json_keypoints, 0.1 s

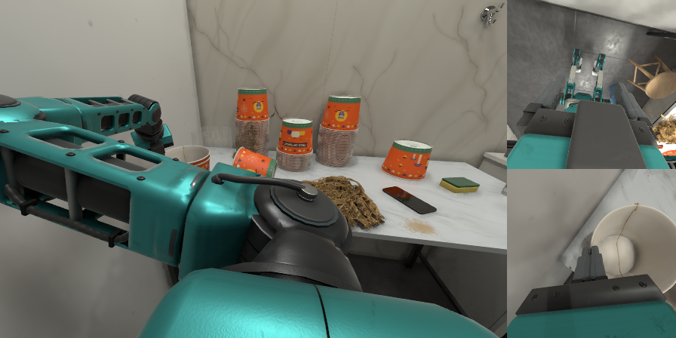R 461 -616 154, 32 -49 -81, -72 -68 13, 4. L 347 0 229, 0 0 -100, 0 -100 0, 94. Camera 56 -90 401, 15 -88 -44, -99 -17 0
{"right": {"points": [422.9, -556.8, 251.8, 469.7, -607.2, 152.8, 452.0, -623.9, 155.9]}, "left": {"points": [346.8, -0.1, 348.9, 346.7, -57.2, 229.0, 346.7, 56.8, 228.9]}}

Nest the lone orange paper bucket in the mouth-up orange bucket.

{"right": {"points": [422.9, -556.7, 251.9, 475.4, -601.8, 151.8, 446.2, -629.3, 157.1]}}
